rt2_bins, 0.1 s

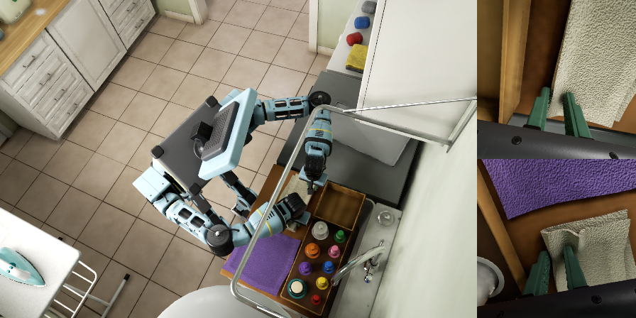R 514 68 46, -1 1 -100, -96 -27 0, 21. L 467 244 47, 0 0 -100, -96 -28 0, 21. Base. Camera 879 -318 1596, -43 25 -87, 72 68 -16

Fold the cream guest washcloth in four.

0 129 128 129 128 128 128 207 129 128 130 128 128 128 206 128 128 128
